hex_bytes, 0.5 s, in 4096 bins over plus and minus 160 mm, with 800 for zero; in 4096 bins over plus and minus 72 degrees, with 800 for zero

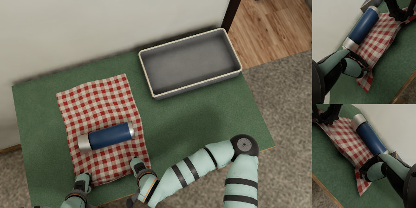R -72 1030 121, 0 100 1, -44 -1 90, 0, tips 14 40 101, 17 47 103, 4 37 103. L -241 1029 72, 0 100 2, 11 2 -99, 0, tips 15 -36 102, 18 -48 104, 3 -38 104. Camera 1041, -1 94 33, 100 1 0

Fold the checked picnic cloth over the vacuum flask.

7F583B70A800800800FFF8008008008008008008008008007FA7CA708800800800FFF7FE7E77FA7FD80E7F780081A7FA
